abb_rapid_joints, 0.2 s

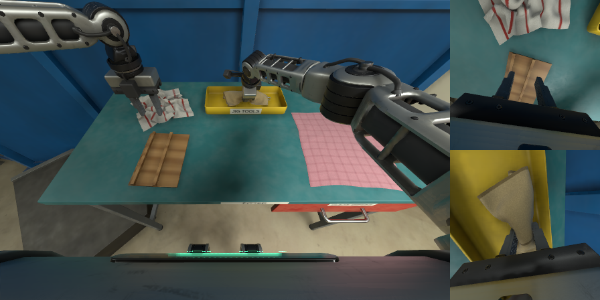R joints 80 4 -99 37 72 -52 -49, 694 -92 891, 50 0 -87, 87 1 50, 30. L joints 106 45 -111 95 -79 80 47, 475 228 991, -1 0 -100, 1 -100 0, 43. Torso joints 437. Base. Head 0 55. Camera 112 0 1299, 57 0 -82, 0 -100 0
T_ROB_R: MoveAbsJ [80.4,4.5,-99.1,36.6,72.2,-52.3,-49.1], vmax, fine, tool0;
T_ROB_R: g_MoveTo 29.8;
T_ROB_L: MoveAbsJ [106.5,45.1,-111.4,94.5,-78.7,79.9,46.7], vmax, fine, tool0;
T_ROB_L: g_MoveTo 42.9;
Set_torso [437.1];
Set_base [0.0,0.0,0.0];
Set_head [-0.1,55.0];

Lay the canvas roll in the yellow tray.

T_ROB_R: MoveAbsJ [80.4,3.8,-98.6,34.8,72.8,-52.3,-50.5], vmax, fine, tool0;
T_ROB_R: g_MoveTo 46.8;
